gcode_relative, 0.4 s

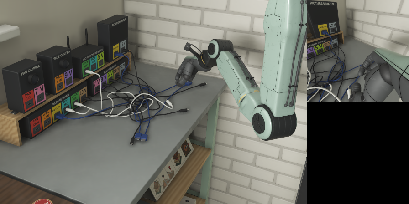R 459 -250 96, 48 22 -85, 41 -91 0, 10, tips 22 35 129, 23 77 130, 8 52 90, -14 48 80. Base. Camera -47 1004 707, 39 -80 -46, -90 -45 2

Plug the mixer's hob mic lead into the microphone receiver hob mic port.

G91 G1 X4.8 Y12.4 Z0.7 A0.0 B0.2 C-19.1 S10.2
